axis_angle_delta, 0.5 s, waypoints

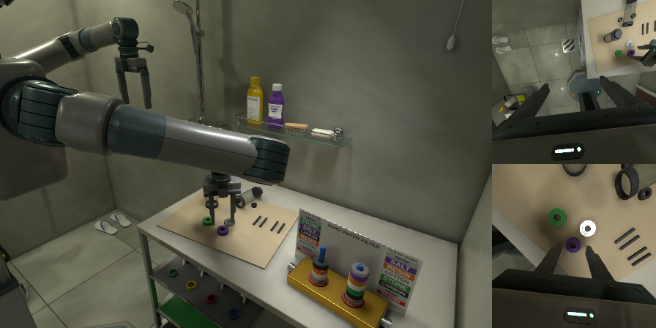R 503 -300 63, 1 1 -100, 72 -70 0, 60. L 490 103 445, 0 0 -100, 0 -100 0, 128. Base. Camera -158 -860 678, 75 52 -41, 57 -82 1

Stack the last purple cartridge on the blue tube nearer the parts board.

right position: -0.3 -0.1 -4.0; rotation: -0.61 0.51 -0.61 0.8
left position: 0.0 0.0 0.0; rotation: -0.98 0.17 0.14 0.1
base: 0.0 0.0 0.0
